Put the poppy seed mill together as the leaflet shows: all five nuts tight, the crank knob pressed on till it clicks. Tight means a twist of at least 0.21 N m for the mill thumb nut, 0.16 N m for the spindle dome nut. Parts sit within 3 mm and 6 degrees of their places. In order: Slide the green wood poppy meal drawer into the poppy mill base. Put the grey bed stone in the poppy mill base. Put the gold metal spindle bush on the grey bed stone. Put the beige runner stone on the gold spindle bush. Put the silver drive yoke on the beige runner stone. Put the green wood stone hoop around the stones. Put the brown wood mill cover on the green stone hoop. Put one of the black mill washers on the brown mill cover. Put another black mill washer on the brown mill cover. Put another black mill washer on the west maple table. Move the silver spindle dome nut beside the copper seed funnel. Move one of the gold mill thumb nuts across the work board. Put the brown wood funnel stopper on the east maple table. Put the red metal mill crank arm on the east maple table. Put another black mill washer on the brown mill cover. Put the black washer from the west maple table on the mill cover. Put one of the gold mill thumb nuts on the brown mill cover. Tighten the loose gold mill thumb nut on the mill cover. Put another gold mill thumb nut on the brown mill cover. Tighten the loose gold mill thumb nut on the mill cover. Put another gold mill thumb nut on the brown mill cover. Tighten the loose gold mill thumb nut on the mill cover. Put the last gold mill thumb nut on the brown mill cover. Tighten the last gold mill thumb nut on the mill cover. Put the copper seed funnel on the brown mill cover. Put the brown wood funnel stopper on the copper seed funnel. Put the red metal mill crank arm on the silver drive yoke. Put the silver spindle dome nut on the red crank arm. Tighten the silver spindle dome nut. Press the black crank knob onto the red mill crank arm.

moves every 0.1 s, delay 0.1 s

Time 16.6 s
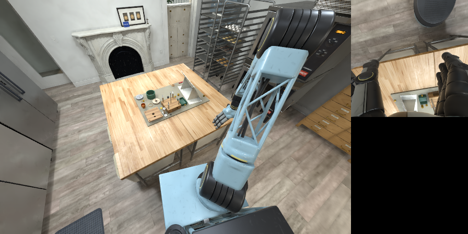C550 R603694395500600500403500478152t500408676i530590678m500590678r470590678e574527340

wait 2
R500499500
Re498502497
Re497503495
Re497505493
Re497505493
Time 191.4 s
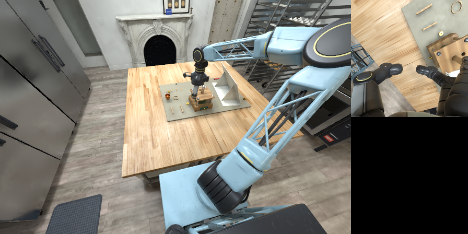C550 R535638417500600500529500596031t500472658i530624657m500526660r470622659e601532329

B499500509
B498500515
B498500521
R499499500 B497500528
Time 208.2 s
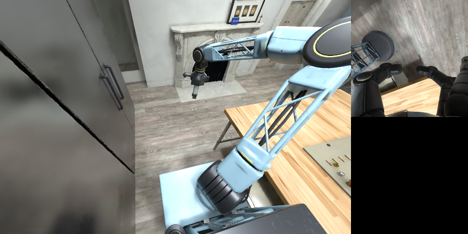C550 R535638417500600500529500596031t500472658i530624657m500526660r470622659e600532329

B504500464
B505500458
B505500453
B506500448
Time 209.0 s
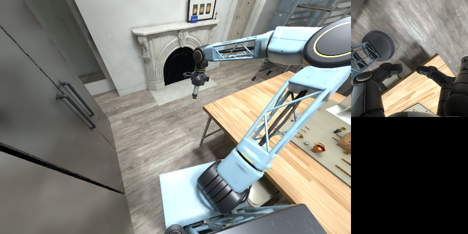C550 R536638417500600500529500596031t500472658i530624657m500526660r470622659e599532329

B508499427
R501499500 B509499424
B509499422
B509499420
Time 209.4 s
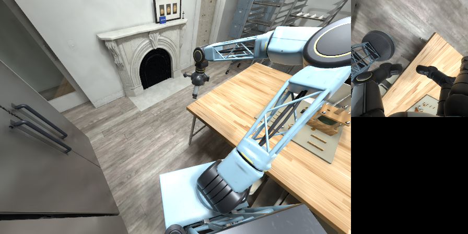C550 R536638417500600500529500596031t500472658i530624657m500526660r470622659e599532329

B509499419
B509499418
B509499417
B509499417
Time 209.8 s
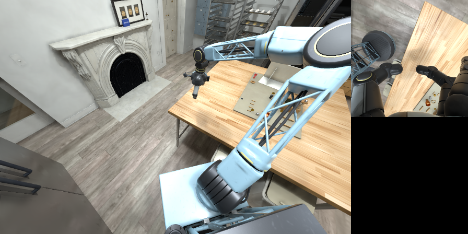C550 R536638417500600500529500596031t500472658i530624657m500526660r470622659e599532329

B509499418
B509499419
B509499421
B508499423
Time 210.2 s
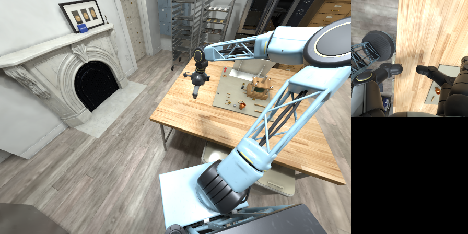C550 R536638417500600500529500596031t500472658i530624657m500526660r470622659e599532329

B508499426
R500500499 B508499429
B508499432
B507499436
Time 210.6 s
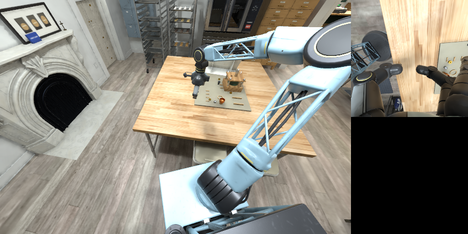C550 R536638417500600500529500596031t500472658i530624657m500526660r470622659e599532329

B506499440
B506499445
R499500500 B506500450
B505500455
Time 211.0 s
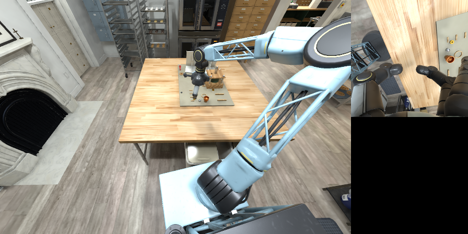C550 R536638417500600500529500596031t500472658i530624657m500526660r470622659e599532329

B504500460
R500499499 B503500466
B503500472
R498500500 B502500479
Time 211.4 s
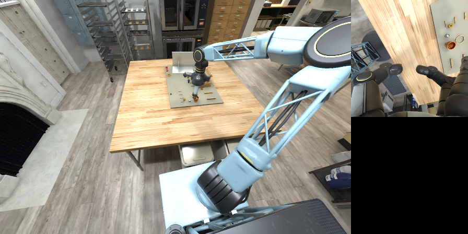C550 R536638417500600500529500596031t500472658i530624657m500526660r470622659e600532329

B502500485
B501500491
hold
hold
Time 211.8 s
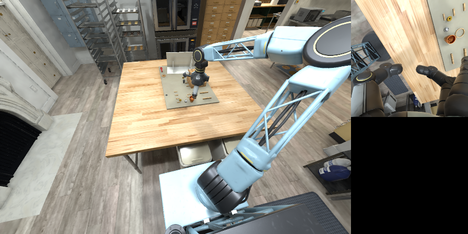C550 R535638417500600500529500596031t500472658i530624657m500526660r470622659e600532328

hold
hold
R495506508
R489513517501500501500
R482521528501500502500e496519532
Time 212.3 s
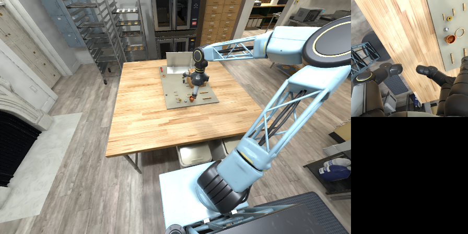C550 R535639418500600500529500596031t500472658i530624657m500526660r470622659e600532330

R478526535501500503500e495526540
R475529539502500503500e491529543
R473530541503500503500e488529542
R472530540503500503500e487530540
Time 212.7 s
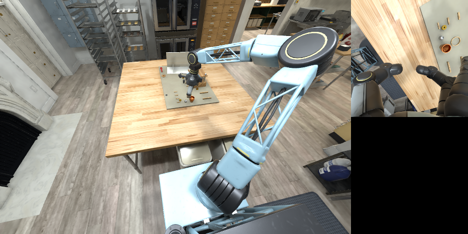C550 R526649432496600501529500596031t500472658i530624657m500526660r470622659e597542346

R474530540503500503500e485531538
R474530541503501503500e484532536
R474530541503501503500e482533535
R473530541503500503500e480533533
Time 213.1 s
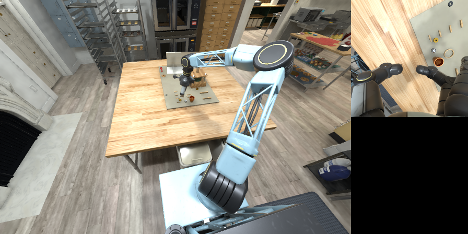C550 R515662449492600503529499596031t500472658i530624657m500526660r470622659e591556363

R474530541503500503500e479534531
R474530541503500503500e478536530
R474530540503500503500e477537528
R474530540503501503500e474537526
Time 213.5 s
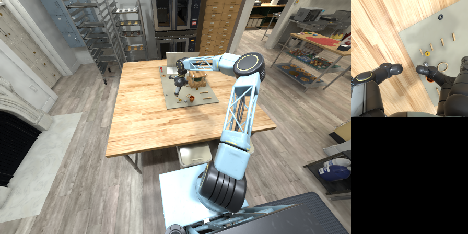C550 R503675466488599505529498596031t500472658i530624657m500526660r470622659e582572377

R474530541503501503500e472539524
R474530541503500503500e470540522
R474531541503500503500e467541520
R474530541504501503500e465542518
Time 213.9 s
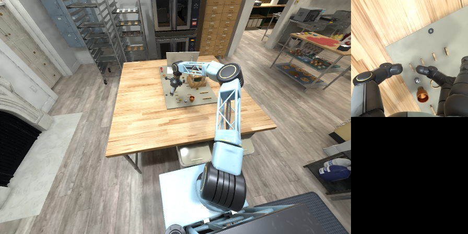C550 R492687484483598507529498596031t500472658i530624657m500526660r470622659e569589388

R474530540504501503500
R476527538503500503500
R478525535503500503500
R482521529503501502500
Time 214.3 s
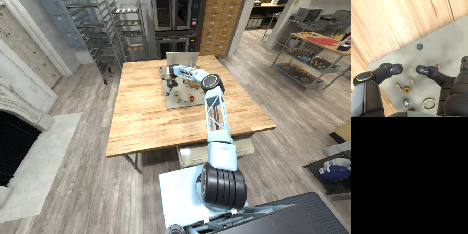C550 R481699500479597509530497595031t500472658i530624657m500526660r470622659e552609395

R486516522503501501500
R492508513
R498503505
hold
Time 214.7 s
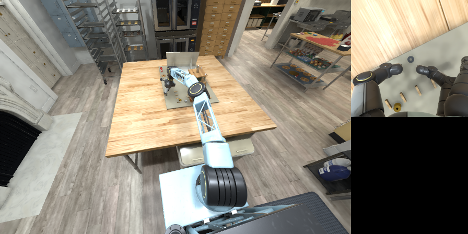C550 R475707510477597511530496595031t500472658i530624657m500526660r470622659e536622397

hold
hold
hold
hold
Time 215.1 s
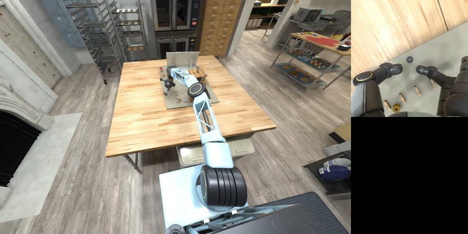C550 R475706510477597512530495595031t500472658i530624657m500526660r470622659e537621397

hold
R497509503
R496519505
R495526504
R497524503
